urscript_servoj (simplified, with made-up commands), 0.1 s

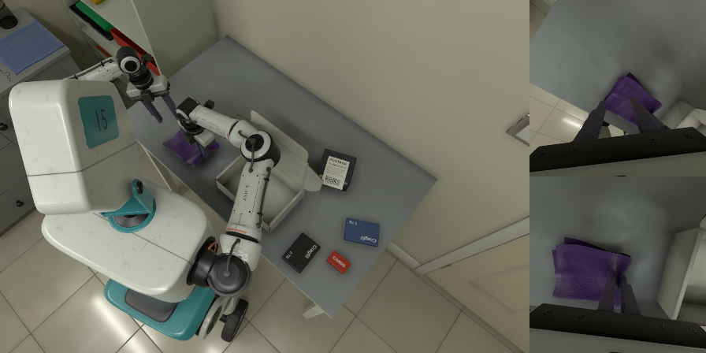R joints 96 -10 -109 71 -79 73 -84, 432 107 847, 1 0 -100, -29 -96 0, 11. L joints 75 58 -68 99 94 -91 69, 470 264 926, 0 -24 -97, 50 -84 21, 56. Torso joints 343. Base. Camera -27 -361 1932, 39 18 -90, 43 -90 0
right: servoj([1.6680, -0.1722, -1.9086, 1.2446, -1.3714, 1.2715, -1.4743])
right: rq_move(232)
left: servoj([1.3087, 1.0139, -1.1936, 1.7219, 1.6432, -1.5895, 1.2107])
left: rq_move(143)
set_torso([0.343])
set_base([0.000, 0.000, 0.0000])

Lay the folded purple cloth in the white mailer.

right: servoj([1.7579, -0.1576, -1.8475, 1.2663, -1.3318, 1.3473, -1.4722])
right: rq_move(243)
set_base([0.000, 0.000, 0.0004])
